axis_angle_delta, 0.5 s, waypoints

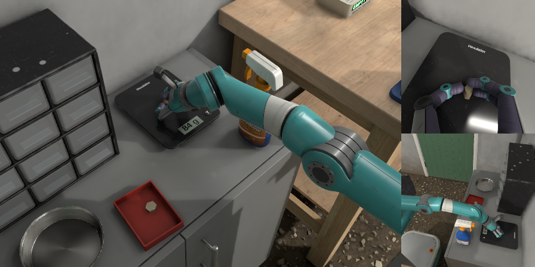R 109 -719 25, 2 -72 -70, -92 -28 26, 9, tips 0 -14 109, 10 5 108, -10 13 110. Camera 533 -153 764, -44 -45 -77, -73 68 2

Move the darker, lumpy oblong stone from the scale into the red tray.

position: 0.1 0.2 1.3; rotation: -0.38 0.03 0.93 0.1; gripper: 2.7; thumb: 0.0 -0.7 0.0; index: 0.0 1.4 0.1; middle: 0.0 0.8 0.0
